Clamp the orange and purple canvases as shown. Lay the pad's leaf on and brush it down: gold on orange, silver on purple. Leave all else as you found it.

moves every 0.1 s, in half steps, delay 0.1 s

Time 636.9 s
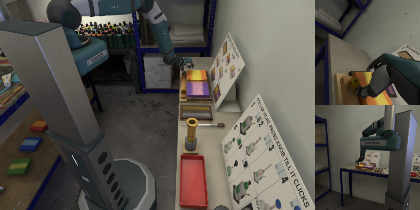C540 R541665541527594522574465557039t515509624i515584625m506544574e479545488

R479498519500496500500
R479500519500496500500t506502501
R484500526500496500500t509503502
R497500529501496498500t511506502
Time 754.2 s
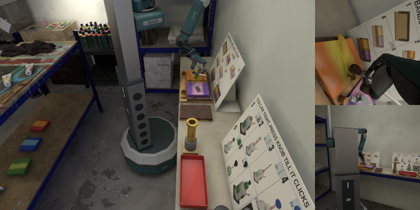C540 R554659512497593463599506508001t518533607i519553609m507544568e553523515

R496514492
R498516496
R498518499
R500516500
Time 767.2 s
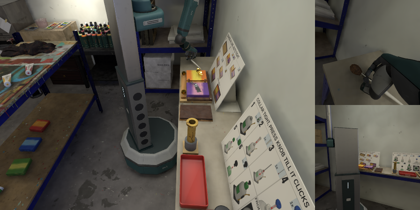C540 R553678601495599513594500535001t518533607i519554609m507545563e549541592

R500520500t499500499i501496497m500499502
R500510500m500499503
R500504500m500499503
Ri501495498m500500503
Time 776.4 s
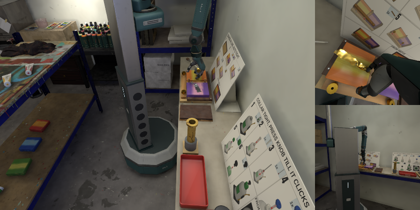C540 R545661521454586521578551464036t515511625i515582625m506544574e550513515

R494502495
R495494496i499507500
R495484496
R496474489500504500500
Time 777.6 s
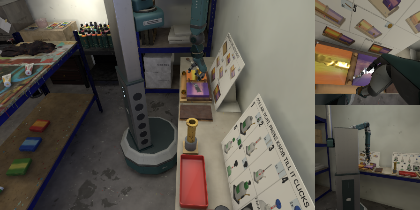C540 R544653500459586532567552447037t515511625i515583625m506544574e537505501

R500504453500510500500
R499504476
hold
hold
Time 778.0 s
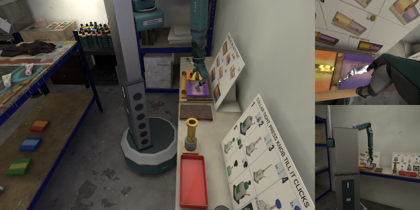C540 R545654490462586535562552442037t515511625i515583625m506544574e533507495

hold
R501512498
R501526496500502500500
R502532494
R501526496
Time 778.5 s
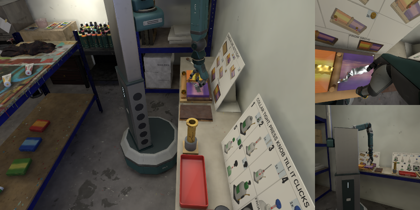C540 R545656489462586535562552441037t515511625i515583625m506544574e534509494

R501522498
R500516500
R500510500
hold
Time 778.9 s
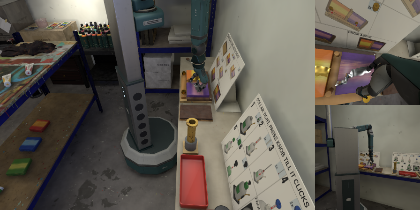C540 R545661488462586536562552441037t515511625i515582625m506544574e535514493

R498504496
R496502492500502500500
R496502486500504500500i500503500
R496502483502506501500i500504500
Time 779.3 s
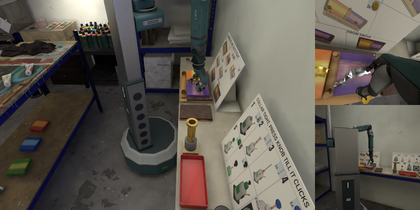C540 R545661487463586535562551441036t515511625i515579625m506544574e535514492

R496502483i500505500
R496500483500504500500i499506500
R496500483500504500500i499507500
R497502485500504500500
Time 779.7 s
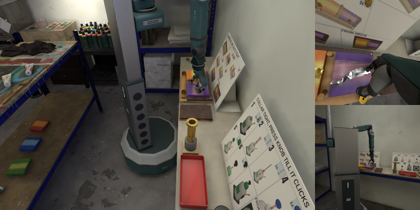C540 R544661484464586537560552439035t515511625i516579625m506544574e533515490

R498502490i499507500
R499500494
R500492497i498508500
R498482499
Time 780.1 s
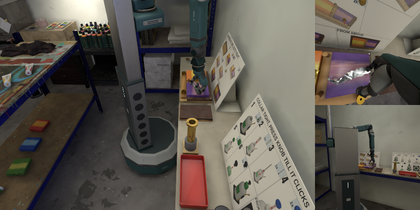C540 R544661483465586537559551438036t515511625i516581625m506544574e532515490

R496476507
R496476517500498500500i501497500
R493476530500494500500i501495500
R491474539500492500500
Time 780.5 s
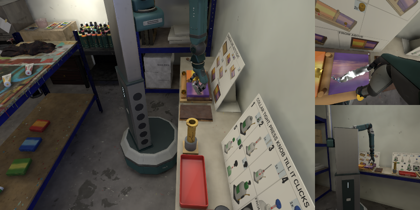C540 R544657484465586537559551438039t515511625i514587625m506544574e531511491

R491478536500494500500
R493484528502496501500i500499500
R497490516
hold
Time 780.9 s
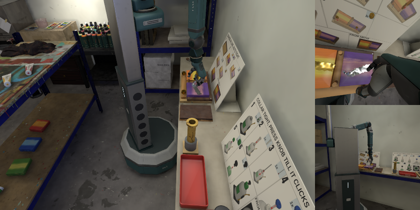C540 R542653491463586535562551441037t515511625i515583625m506544574e532505495

hold
hold
R497506513500496500500
R494512526500494500500
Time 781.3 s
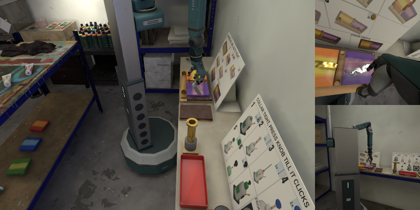C540 R542652492462586536562552441037t515511625i515583625m506544574e532505495

R491518539500492500500
R489520545500492500500
R491518539500492500500
R493518530500494500500
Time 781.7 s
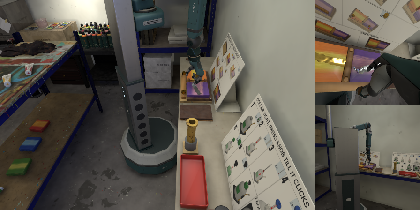C540 R540656500460586533565552445037t515511625i515583625m506544574e536508497

R497518519
R499520507
R502520501
R500516500
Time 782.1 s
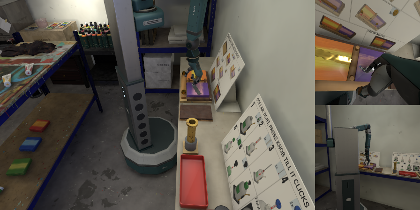C540 R539660503460585533567552446037t515511625i515583625m506544574e538511498

R500510500
hold
R503504503500498500500
R507502504500496500500
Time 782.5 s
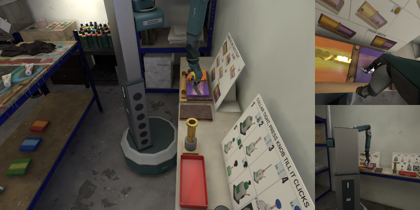C540 R539661502460586532567551446036t515511625i515581625m506544574e539513498

R513502503i501503501
R516502503502496501500
R516502503i501505501
R514502502500496500500
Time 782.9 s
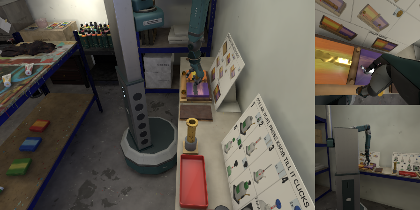C540 R542661503459586531568552448035t515511625i515578626m506544574e540513499

Ri500507500
R504500501i500508500
R503490500i500509500
R503480500
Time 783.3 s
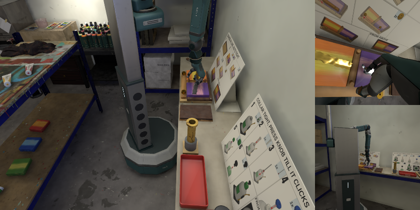C540 R543661503459586531569551449036t515511625i516580626m506544574e541513500

R500474497
R501472493500502500500i500497500
R502472488500504500500
R502474486502504501500i500496500
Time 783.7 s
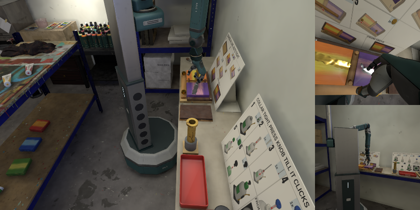C540 R543656502459586531569551448038t515511625i516585626m506544574e539509501

R501484490
hold
R500500500500500500500
hold
R498502499
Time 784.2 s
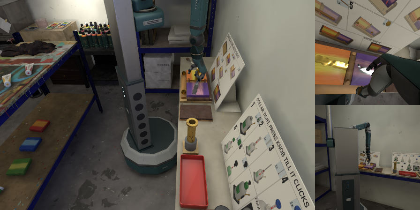C540 R544653500459586532568552447037t515511625i516583626m506544574e537505501

R493504486500504500500
R487508471500510500500
R483512455500516500500
R479516444500518500500
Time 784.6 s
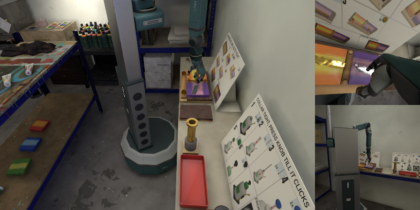C540 R542654497461586534565552444037t515511625i516582626m506544574e536506498

R478518445500518500500
R480516455500514500500
R487516469498510499500
R491518482
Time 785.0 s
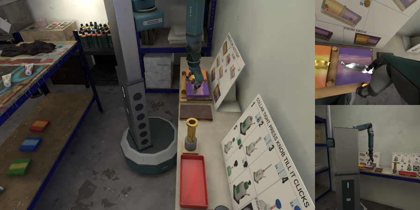C540 R538658487465585538558552437037t515511625i516582626m506544574e531510491

R496518492500502500500
R498516496
R498512499
hold
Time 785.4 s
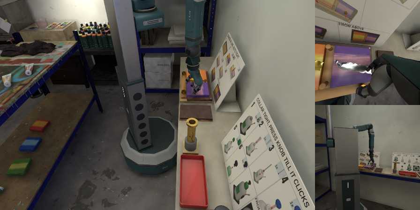C540 R538661485466586538557552436036t515511625i516581626m506544574e530513488

R501504498i499502500
R507502498
R511502496i499504500
R512502495500498500500
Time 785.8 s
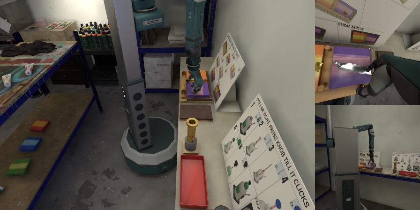C540 R539661484466586538557552436035t515511625i515579626m506544574e530514488

R514502493i500506500
R515502494500498500500
R515500494500498500500i500507500
R512500495i500508500
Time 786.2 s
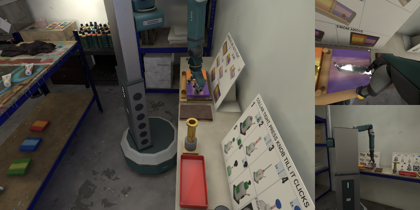C540 R541662483465586538558551437035t515511625i515579625m506544574e531514489

R508502496500498500500i500508500
R506500499i500508500
R503492500
R503482503i499508500
